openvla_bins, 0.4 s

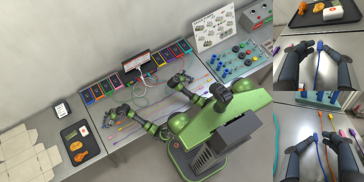R 462 -106 2027, 89 2 46, 34 63 -69, 20, tips 0 -19 145, 12 17 146, -12 18 146. L -255 273 1925, -58 77 28, -48 -59 64, 21, tips 0 19 145, 12 -18 146, -12 -19 147. Base. Camera 2608, -10 -43 -90

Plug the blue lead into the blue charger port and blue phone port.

129 130 133 128 128 128 39 128 128 128 128 128 128 128 128 128 128 130 132 128 128 128 42 128 128 128 128 128 128 128 128 128 128 128 128
